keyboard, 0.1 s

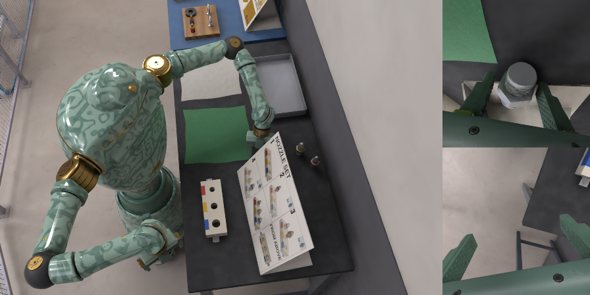R -232 1187 294, 0 100 1, 80 0 60, 110. L 93 1379 727, -8 85 -53, 99 0 -16, 55. Base. Camera 1402, -4 87 50, 100 4 0

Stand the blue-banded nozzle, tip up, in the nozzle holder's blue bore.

L> a1 f1 x20
